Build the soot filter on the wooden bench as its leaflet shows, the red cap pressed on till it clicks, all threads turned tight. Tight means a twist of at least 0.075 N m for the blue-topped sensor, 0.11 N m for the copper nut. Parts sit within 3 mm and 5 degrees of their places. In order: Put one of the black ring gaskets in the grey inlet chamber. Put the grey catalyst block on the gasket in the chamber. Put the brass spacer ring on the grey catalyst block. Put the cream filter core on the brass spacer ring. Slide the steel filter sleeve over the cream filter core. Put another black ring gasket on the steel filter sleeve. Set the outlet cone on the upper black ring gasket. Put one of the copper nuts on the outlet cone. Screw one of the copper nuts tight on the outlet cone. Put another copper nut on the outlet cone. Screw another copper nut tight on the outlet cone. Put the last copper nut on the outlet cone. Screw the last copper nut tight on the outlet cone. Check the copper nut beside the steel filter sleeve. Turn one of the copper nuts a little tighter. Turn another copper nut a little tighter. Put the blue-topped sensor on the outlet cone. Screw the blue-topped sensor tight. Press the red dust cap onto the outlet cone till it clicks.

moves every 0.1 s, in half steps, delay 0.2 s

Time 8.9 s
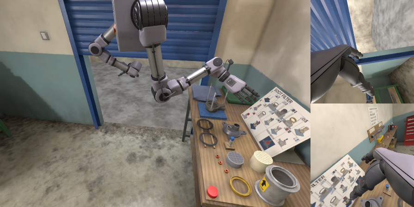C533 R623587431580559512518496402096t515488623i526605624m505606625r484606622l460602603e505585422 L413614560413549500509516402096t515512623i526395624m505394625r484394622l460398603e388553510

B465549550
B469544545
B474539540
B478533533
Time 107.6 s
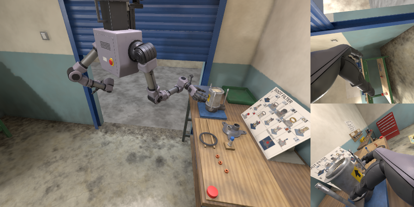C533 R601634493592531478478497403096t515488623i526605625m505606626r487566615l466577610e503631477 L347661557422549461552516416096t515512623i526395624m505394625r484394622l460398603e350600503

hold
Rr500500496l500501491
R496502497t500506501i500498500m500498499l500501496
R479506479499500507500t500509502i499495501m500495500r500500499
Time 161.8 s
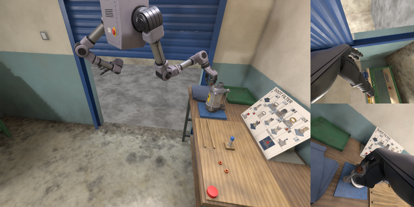C533 R611616505500600500592500462015t516526624i522570626m505544574r489540566l473538559e518587478 L372620575417549474538516409096t515512623i526395624m505394625r484394622l460398603e367559521

R538498552
R490500553
R459498533t509506500
R449500482
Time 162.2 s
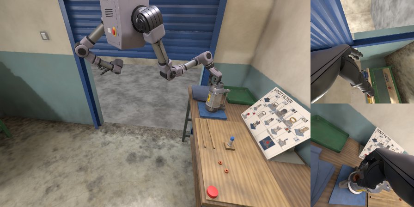C533 R619616507499600499592501462019t507521624i522567625m505544574r489540566l473538559e525583481 L372620575417549474538516409096t515512623i526395624m505394625r484394622l460398603e367559521

R463502446t501501500
R507502447
R543502478i499494499
R556498522
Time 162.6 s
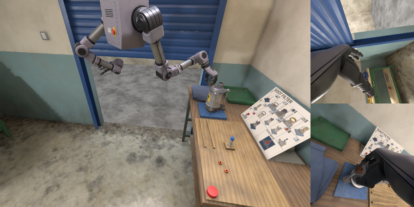C533 R611616506500600500592500462017t516526624i523572626m505544574r489540566l473538559e517586480 L372620575417549474538516409096t515512623i526395624m505394625r484394622l460398603e367559521

R540500548i500501501
R499500534
R474496508t508507499
R474498486t506508499
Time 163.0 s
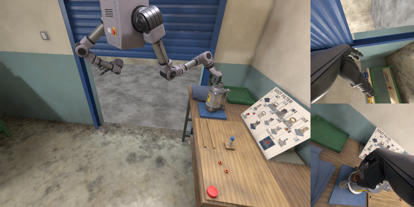C533 R619616507499600499592501462020t508520625i522566625m505544574r489540566l473538559e525583480 L372620575417549474538516409096t515512623i526395624m505394625r484394622l460398603e367559521

hold
Rt500501500
Rt498499500
R500496500
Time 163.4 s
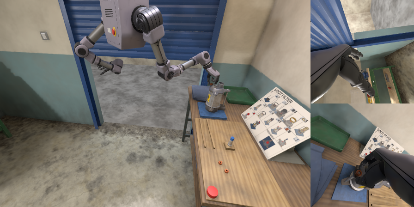C533 R615616507500600500592500462013t517527624i522567626m505544574r489540566l473538559e521585480 L372620575417549474538516409096t515512623i526395624m505394625r484394622l460398603e367559521

R500470500
R500438500
R500410500
R497404492
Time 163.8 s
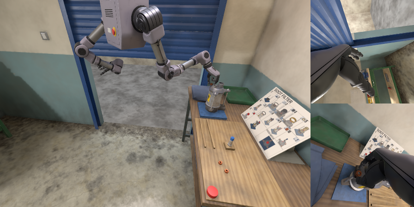C533 R615614507500600500592500462014t515526624i522567626m505544574r489540566l473538559e521585481 L372620575417549474538516409096t515512623i526395624m505394625r484394622l460398603e367559521

R486424466498502501500
R474454433498504501500
R460500403498506501500
R457534391500508500500
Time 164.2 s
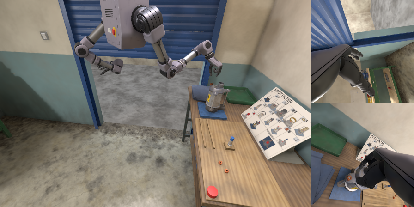C533 R614596505500600500592500461014t515526624i522567626m505544574r489540566l473538559e525583483 L372620575417549474538516409096t515512623i526395624m505394625r484394622l460398603e367559521

R452550385501508502500
R453552382501508502500
R454548384498508501500
R454548386498510501500
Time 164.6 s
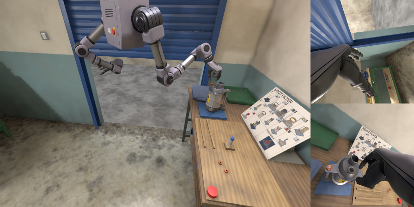C533 R604601480500600501590500456014t515526624i522567626m505544574r489540566l473538559e516591456 L372620575417549474538516409096t515512623i526395624m505394625r484394622l460398603e367559521

R452550385500510500500
R455550385500508500500
R460550382500508500500
R466550380500508500500
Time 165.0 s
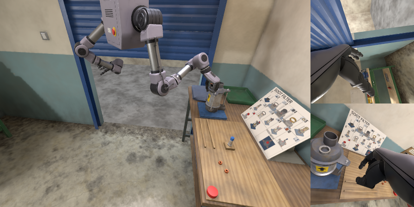C533 R595612456500600500587500450014t515526624i522567626m505544574r489540566l473538559e506588422 L372620575417549474538516409096t515512623i526395624m505394625r484394622l460398603e367559521

R472550378500508500500
R480550378500508500500
R487550378501508502500
R493548376501508502500
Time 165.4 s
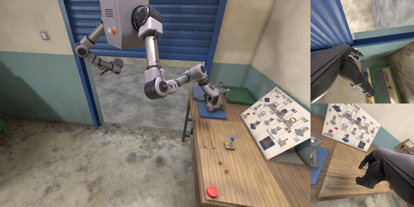C533 R588622432500600500584500446014t515526624i522567626m505544574r489540566l473538559e506564387 L372620575417549474538516409096t515512623i526395624m505394625r484394622l460398603e367559521

R499550375500510500500
R502550375500510500500
R500550376500508500500
R501548374500508500500
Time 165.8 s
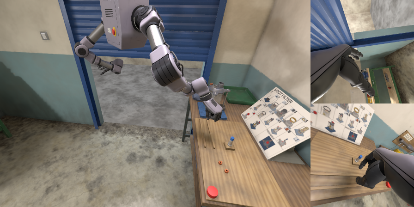C533 R587631409500600500581500441014t515526624i522567626m505544574r489540566l473538559e514542375 L372620575417549474538516409096t515512623i526395624m505394625r484394622l460398603e367559521

R501548374500508500500
R502550375500508500500
R501548381499508498500
R501550388499508498500
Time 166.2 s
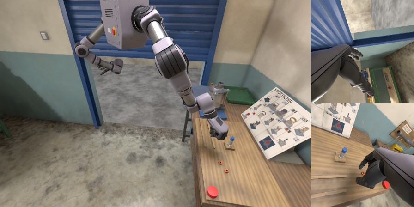C533 R588643380499600501577501436014t515526624i522567626m505544574r489540566l473538559e514538373 L372620575417549474538516409096t515512623i526395624m505394625r484394622l460398603e367559521

R499552421
R501550466
R500534493497502499500
hold
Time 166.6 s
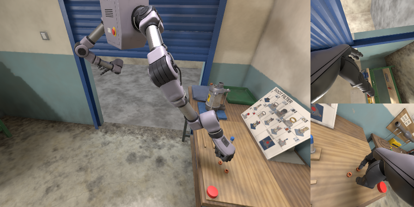C533 R588652361499600501574501433014t515526624i522567626m505544574r489540566l473538559e510548377 L372620575417549474538516409096t515512623i526395624m505394625r484394622l460398603e367559521

R501502502
R499502503500500500500
R499502503
hold
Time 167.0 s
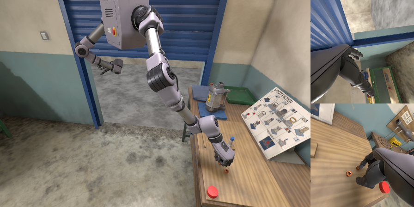C533 R588656360500600500574500432014t515526624i522567626m505544574r489540566l473538559e508554380 L372620575417549474538516409096t515512623i526395624m505394625r484394622l460398603e367559521

R501500502500498500500
R509510513500494500500
R516520523500488500500
R518526526500486500500
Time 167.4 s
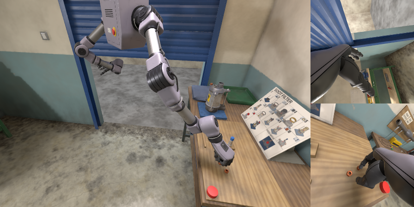C533 R588656360500600500574500433014t515526624i522567626m505544574r489540566l473538559e508554380 L372620575417549474538516409096t515512623i526395624m505394625r484394622l460398603e367559521

R514526520500490500500
R507526510499494498500
R502524503
R500516500
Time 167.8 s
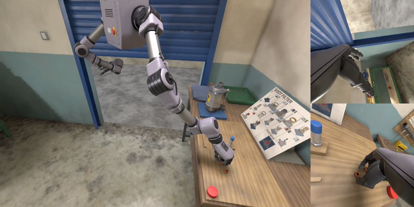C533 R591662365500600500580500440014t515526624i522567626m505544574r489540566l473538559e508562387 L372620575417549474538516409096t515512623i526395624m505394625r484394622l460398603e367559521

hold
hold
hold
Rt500501500i500497499
Rt500504500i499493499
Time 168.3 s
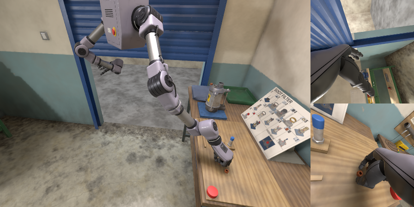C533 R591664365500600499580500440014t515526624i522567626m505544574r489540566l473538559e509565389 L372620575417549474538516409096t515512623i526395624m505394625r484394622l460398603e367559521

Ri500494500
Rt500504500
Rt500503500i500496500
Rt500503500i500495500
Rt500499500i500498499
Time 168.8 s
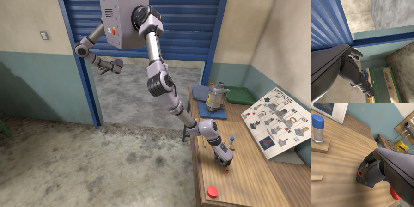C533 R591664365500600499580500440007t515530624i522561626m505544574r489540566l473538559e509565389 L372620575417549474538516409096t515512623i526395624m505394625r484394622l460398603e367559521

Rt501505499i500494498m500500499r500500499l500500499
Rt501511497i499490496m500500497r500500497l500500497
Rt502515495i499487495
Rm500500497r500500497
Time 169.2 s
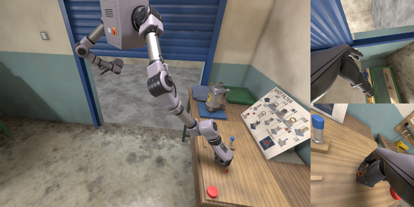C533 R591664365500600499580500440005t515530624i521558625m505544574r489540566l473538559e509565389 L372620575417549474538516409096t515512623i526395624m505394625r484394622l460398603e367559521

Ri499486495m500500497r500500497l500500498
Rm500500497r500500497l500500498
Rt503513497m500500497r500500497l500500498
Rm500500497r500500497l500501498
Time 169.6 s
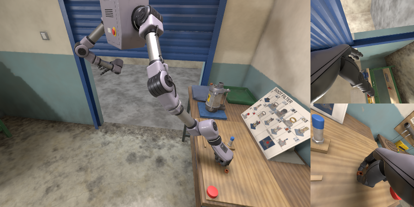C533 R591664365500600499580500440003t514532623i521558626m505544569r489540561l473538555e509565389 L372620575417549474538516409096t515512623i526395624m505394625r484394622l460398603e367559521

R500496500
R501470502m500500497r500501498l500501498
R502442511500498500500
R510432546500480500500
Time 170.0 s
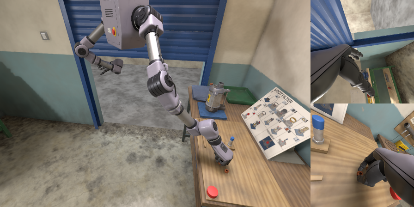C533 R591662365500600500580500440004t514532624i521558626m505544566r489540558l473539553e508562387 L372620575417549474538516409096t515512623i526395624m505394625r484394622l460398603e367559521

R515440589501462502500m500501498r500501499l500501499
R520446617503452501500
R522448623503448501500
R523450622501448502500r500501499l500501499
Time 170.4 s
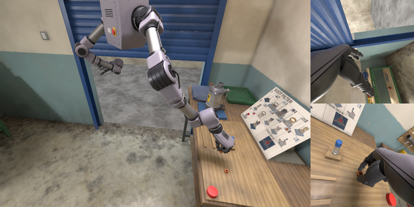C533 R594649381500600499591499459004t514532624i521558626m505545563r488542557l472539552e510548377 L372620575417549474538516409096t515512623i526395624m505394625r484394622l460398603e367559521

R523452625500448500500
R525450628500446500500
R528450626503446501500
R534450620503448501500
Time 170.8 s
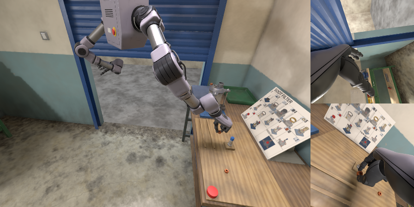C533 R599639407500600499600500495004t514532624i521558626m505545563r488543556l472540551e516542376 L372620575417549474538516409096t515512623i526395624m505394625r484394622l460398603e367559521

R541450617500448500500
R549450617500450500500
R557452611500452500500
R565452608500450500500
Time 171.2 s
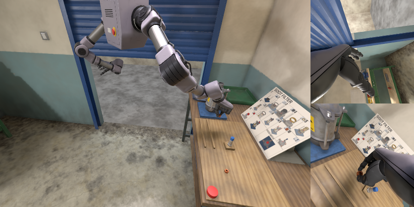C533 R605630428500600500596500527004t514532624i521558626m505545563r488543556l472540551e520544378 L372620575417549474538516409096t515512623i526395624m505394625r484394622l460398603e367559521

R572452608500450500500
R572452606500450500500
R574452604500450500500
R576452603499450498500
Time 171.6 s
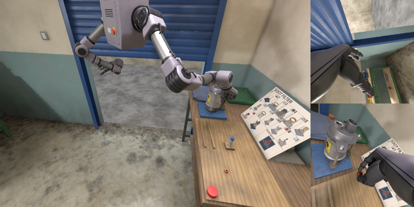C533 R621619453500600500579500562004t514532624i521558626m505545563r488543556l472540551e532563397 L372620575417549474537516409096t515512623i526395624m505394625r484394622l460398603e367559521

R577452605501452497500t504514496
R575452602502454499500
R570456595500456500500
R549478571499466498500
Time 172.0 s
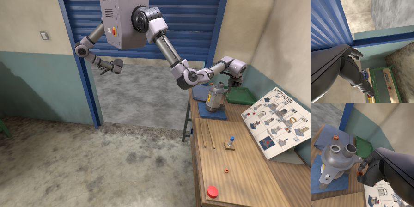C533 R634611472500600501557499582004t514532624i521558626m505545563r488543556l472540551e544570419 L372620575417549474537516409096t515512623i526395624m505394625r484394622l460398603e367559521

R527504542499480498500
R509516513
hold
hold
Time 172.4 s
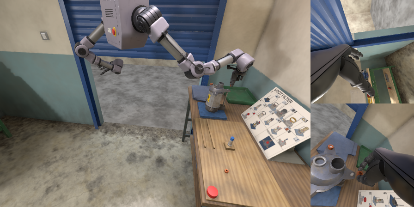C533 R642608485500600500538500592004t515532624i521558626m505545563r488543556l472540551e557567442 L372620575417549474538516409096t515512623i526395624m505394625r484394622l460398603e367559521

hold
hold
hold
R488508503
R478516507499500498500
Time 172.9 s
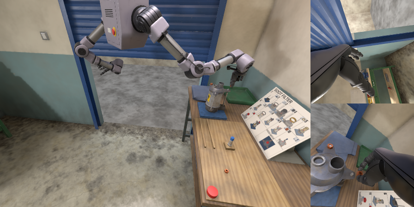C533 R643608485500600500539500592004t515532624i521558626m505545563r488543556l472540551e558566443 L372620575417549474538516409096t515512623i526395624m505394625r484394622l460398603e367559521

R480522509
R491520504
R500512500
hold
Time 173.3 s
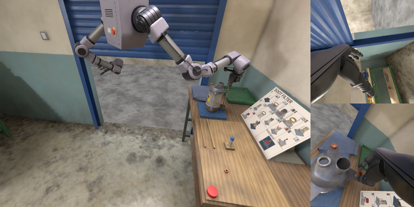C533 R640611486501600500539500592004t515532624i521558626m505545563r488543556l472540551e555569442 L372620575417549474538516409096t515512623i526395624m505394625r484394622l460398603e367559521

hold
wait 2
R500502500
R500506500
R498506501
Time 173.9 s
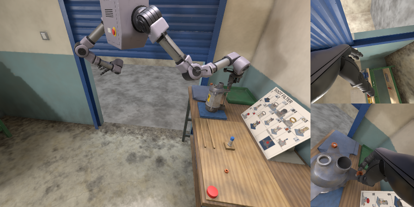C533 R640612486501600500539500592004t515532624i521558626m505545563r488543556l472540551e555570442 L372620575417549474538516409096t515512623i526395624m505394625r484394622l460398603e367559521

R498506501
R501506502
R500506500
R500504500
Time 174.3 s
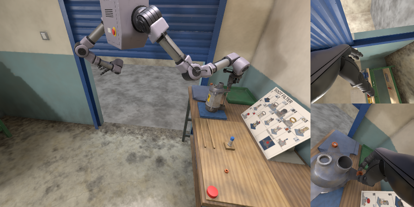C533 R639613486501600500539500592004t515532624i521558626m505545563r488543556l472540551e554570442 L372620575417549474538516409096t515512623i526395624m505394625r484394622l460398603e367559521

R500500500
hold
hold
hold
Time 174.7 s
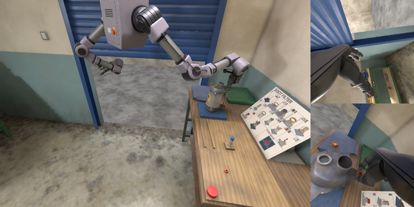C533 R640614486501600500539500592005t515532624i521558626m505545563r488543556l472540551e554570442 L372620575417549474538516409096t515512623i526395624m505394625r484394622l460398603e367559521

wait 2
Rt502507498i500493497
Rt500501500i500499500
Rt500499500i500501500
hold
Rt500499500i500501500
Ri500501500
Rt500495500i500505500m500500501
Rt501494500i501507500m500499505r500498505l500499504
Rm500498507r500499505
Rt500499500m500499507r500499505l500499504
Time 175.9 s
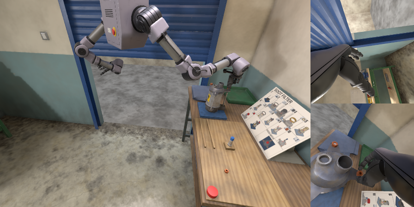C533 R640614486501600500539500592011t515528624i522563626m505545563r488543556l472540551e554570442 L372620575417549474538516409096t515512623i526395624m505394625r484394622l460398603e367559521

Rm500500506r500499505l500499504
Rm500501504r500499505l500499504
R491500494501498502500t500501500m500500503l500499504
R479504483l500499502
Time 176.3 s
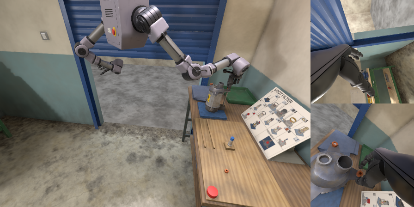C533 R640614486501600500539500592015t515525624i522567626m505543573r489540564l473539557e554570442 L372620575417549474538516409096t515512623i526395624m505394625r484394622l460398603e367559521

R492504474501500502500m500500501
R530504470
R555498492i500498499
R544498526i499494499
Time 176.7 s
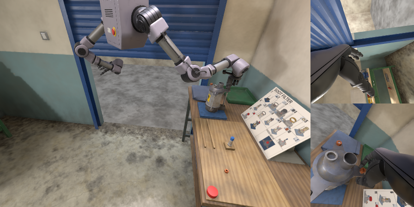C533 R637615483500600501538499593016t515526624i523571626m505543574r489540566l473538559e553571438 L371620575417549474538516409096t515512623i526395624m505394625r484394622l460398603e367559521

R500500553i500496499
R456502552i500499500
R446502513
R459502472
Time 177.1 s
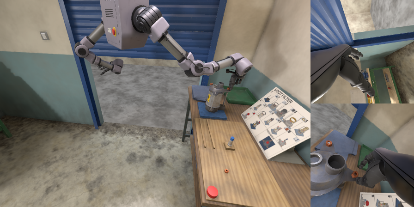C533 R643614489500600501538499592016t513524625i522567625m505543574r489540566l473538559e558566447 L372620575417549474538516409096t515512623i526395624m505394625r484394622l460398603e367559521

R498500451t504505499
R541500447t501501500
R556498486
R544498526
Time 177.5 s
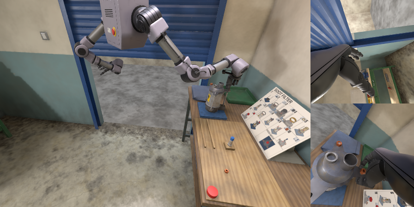C533 R639615483500600501538499593017t516526624i523572627m505543574r489540566l473538559e555569439 L371620575417549474538516409096t515512623i526395624m505394625r484394622l460398603e367559521

R502500552i500496499
R457502554i500499500
R444502514
R456504472i500501500
